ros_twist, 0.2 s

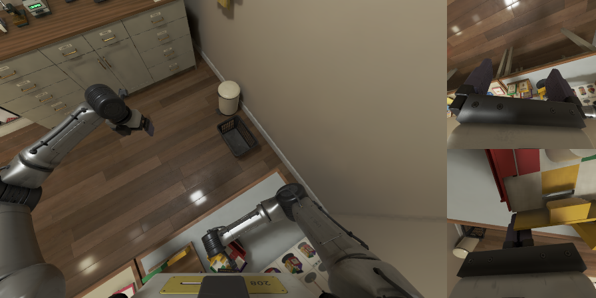R 82 15 144, -9 -12 -99, -77 63 0, 2. L 494 325 442, 0 0 -100, 0 -100 0, 94. Base. Camera 215 0 984, 35 0 -94, 0 -100 0

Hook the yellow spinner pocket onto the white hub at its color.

right_twist: {linear: {x: -0.013, y: -0.014, z: -0.015}, angular: {x: 0.08, y: -0.05, z: 0.00}}
right_gripper: {position: 0.000}
left_twist: {linear: {x: 0.000, y: 0.000, z: 0.000}, angular: {x: 0.00, y: 0.00, z: 0.00}}
left_gripper: {position: 0.094}
cmd_vel: {linear: {x: 0.000, y: 0.000}, angular: {z: 0.00}}
